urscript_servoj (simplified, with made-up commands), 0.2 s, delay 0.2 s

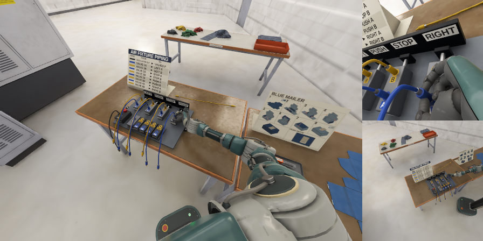R joints 26 42 -48 80 -3 -22 142, 658 -198 923, 59 68 -43, 67 -71 -21, 0, tips 14 36 104, 19 58 108, 6 44 67, -10 40 60, -20 36 57. Torso joints 846. Base. Head -23 50. Camera 121 -34 1562, 59 -24 -77, -39 -92 0
servoj([0.4498, 0.7280, -0.8359, 1.3995, -0.0441, -0.3788, 2.4830])
rq_move(255)
set_thumb([0.014, 0.036, 0.104])
set_index([0.019, 0.058, 0.108])
set_middle([0.006, 0.044, 0.067])
set_ring([-0.010, 0.040, 0.060])
set_little([-0.020, 0.036, 0.057])
set_torso([0.846])
set_base([0.000, 0.000, 0.0000])
set_head([-0.3982, 0.8805])

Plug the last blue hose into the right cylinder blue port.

servoj([0.6273, 0.7971, -1.0609, 1.4240, 0.2141, -0.5175, 2.3210])
rq_move(254)
set_thumb([0.021, 0.057, 0.091])
set_index([0.023, 0.036, 0.091])
set_ring([-0.010, 0.041, 0.060])
set_head([-0.3969, 0.8781])
